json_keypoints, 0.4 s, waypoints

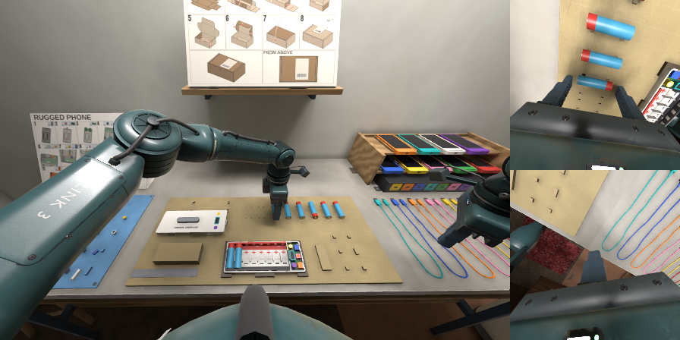R 317 -425 140, 0 0 -100, 72 -70 0, 0. L 500 -69 39, 0 0 -100, -100 -1 0, 79. Base. Head 0 38. Camera 116 0 494, 79 0 -61, 0 -100 0
{"right": {"points": [317.2, -424.9, 259.5, 309.8, -418.3, 139.5, 324.1, -432.2, 139.5]}, "left": {"points": [500.2, -68.7, 158.6, 450.1, -69.6, 38.8, 549.2, -68.1, 38.3]}, "base": [0.0, 0.0, 0.000], "head": [-0.001, 0.661]}

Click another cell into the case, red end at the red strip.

{"right": {"points": [317.1, -424.8, 259.5, 309.8, -418.2, 139.5, 324.1, -432.2, 139.5]}, "left": {"points": [500.4, -68.3, 154.0, 464.4, -68.7, 34.1, 535.6, -68.2, 33.9]}, "head": [0.001, 0.660]}
